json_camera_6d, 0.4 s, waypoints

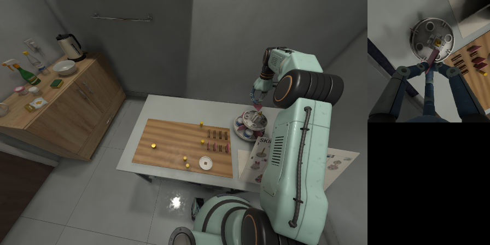R 442 -126 738, 11 71 69, -94 29 -16, 1, tips 0 -9 147, 7 5 147, -6 5 146. Base. Camera 1559, 0 -56 -83
{"arm": {"position": [0.442, -0.126, 0.738], "rotation": [0.317, 0.637, -0.702, -0.942, 0.294, -0.159], "gripper": 0.001, "thumb": [0.000, -0.009, 0.147], "index": [0.007, 0.005, 0.147], "middle": [-0.006, 0.005, 0.146]}, "base": [0.000, 0.000, 0.000]}

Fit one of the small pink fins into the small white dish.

{"arm": {"position": [0.442, -0.114, 0.756], "rotation": [0.321, 0.631, -0.706, -0.942, 0.290, -0.170], "gripper": 0.000, "thumb": [0.000, -0.001, 0.143], "index": [-0.001, -0.001, 0.142], "middle": [0.001, -0.001, 0.142]}, "base": [0.000, 0.000, 0.000]}
